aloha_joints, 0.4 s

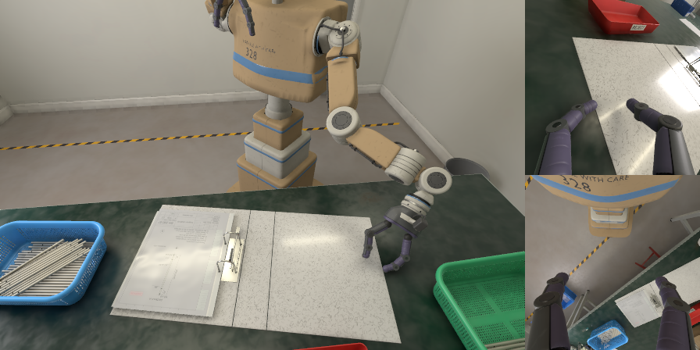R joints 153 -17 -129 53 66 105 -153, 282 34 426, 0 0 -100, 0 100 0, 126, tips 0 -74 146, 0 74 147. L joints 55 23 86 62 13 -90 16, 458 664 27, 76 -9 -64, 21 -90 38, 43, tips 0 29 146, 0 -31 147. Torso joints 415. Camera 895 667 643, -55 -48 -69, -64 77 -2
[0.960, 0.397, 1.497, 1.085, 0.230, -1.572, 0.276, 0.34, 0.000, 0.029, 0.146, 0.000, -0.031, 0.147, 2.672, -0.290, -2.249, 0.919, 1.144, 1.825, -2.677, 1.00, 0.000, -0.074, 0.146, 0.000, 0.074, 0.147, 0.415]

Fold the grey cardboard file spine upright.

[0.964, 0.384, 1.486, 1.101, 0.236, -1.579, 0.281, 0.23, 0.000, 0.029, 0.146, 0.000, -0.026, 0.146, 2.672, -0.289, -2.251, 0.920, 1.145, 1.824, -2.677, 1.00, 0.000, -0.074, 0.146, 0.000, 0.074, 0.147, 0.415]
